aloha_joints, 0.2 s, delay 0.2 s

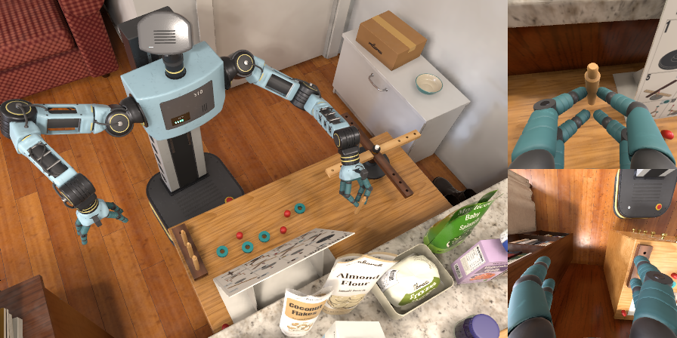R joints 35 119 -29 122 115 -85 -75, 322 -427 931, 0 0 -100, 0 100 0, 112, tips 19 -66 131, 19 66 131, -19 66 131, -19 -66 131. L joints 46 45 -28 85 54 -67 93, 669 320 873, 68 -18 -71, -24 -97 1, 11, tips 18 13 131, 19 -14 131, -19 -11 130, -19 9 130. Torso joints 566. Base. Camera 1011 -355 2087, -44 31 -84, 56 83 2
[0.811, 0.789, -0.488, 1.485, 0.951, -1.163, 1.621, 0.10, 0.018, 0.013, 0.131, 0.019, -0.014, 0.131, -0.019, -0.011, 0.130, -0.019, 0.009, 0.130, 0.607, 2.083, -0.514, 2.136, 2.004, -1.477, -1.303, 1.00, 0.019, -0.066, 0.131, 0.019, 0.066, 0.131, -0.019, 0.066, 0.131, -0.019, -0.066, 0.131, 0.566, 0.000, 0.000, 0.000]

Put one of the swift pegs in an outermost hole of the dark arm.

[0.929, 0.765, -0.507, 1.204, 0.784, -1.106, 1.748, 0.00, 0.018, 0.010, 0.130, 0.019, -0.011, 0.130, -0.019, -0.012, 0.130, -0.019, 0.010, 0.130, 0.607, 2.083, -0.518, 2.137, 2.002, -1.473, -1.303, 1.00, 0.019, -0.066, 0.131, 0.019, 0.066, 0.131, -0.019, 0.066, 0.131, -0.019, -0.066, 0.131, 0.567, 0.000, 0.000, 0.000]
